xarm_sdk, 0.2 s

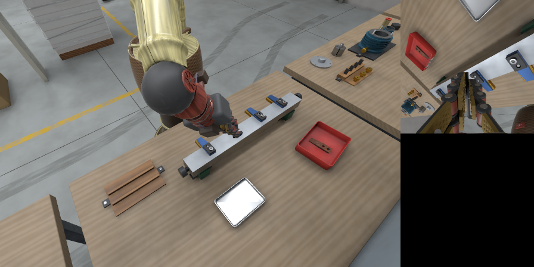R 590 -339 1085, 18 55 -81, -77 -43 -47, 5. Base. Camera 720 -649 1501, -37 48 -80, 81 59 -3
arm.set_servo_cartesian([589.6, -338.6, 1084.5, -150.0, 20.4, -49.5])
arm.set_gripper_position(35)
base.move(0.0, 0.0, 0.0)

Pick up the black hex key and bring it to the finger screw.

arm.set_servo_cartesian([624.7, -302.6, 1082.3, -144.2, 10.4, -32.7])
arm.set_gripper_position(0)
